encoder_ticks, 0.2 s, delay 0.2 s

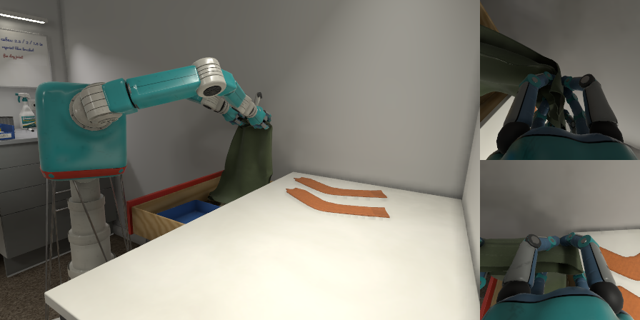R joints 103 43 -104 73 53 -22 -155, 738 -120 1053, 83 33 -45, -4 -78 -63, 6, tips 0 -9 121, 9 0 120, 0 10 120, -10 0 120. L joints 108 13 -97 59 50 -68 -41, 690 -8 1059, 88 15 -46, 20 75 63, 5, tips 0 10 121, 11 0 121, 0 -9 119, -10 0 119. Torso joints 407. Base. Camera -61 -1221 1177, 51 84 -21, 86 -51 2
3226,2533,859,2875,2651,1798,290,6,0,-9,121,9,0,120,0,10,120,-10,0,120,3279,2197,949,2716,2615,1276,1585,5,0,10,121,11,0,121,0,-9,119,-10,0,119,407,0,0,2048

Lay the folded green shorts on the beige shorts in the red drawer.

3217,2486,833,2802,2653,1833,295,0,0,11,105,-20,0,96,0,-19,97,19,0,96,3256,2179,938,2664,2595,1308,1576,0,0,-11,105,-18,0,97,0,18,97,18,0,97,404,0,0,2048
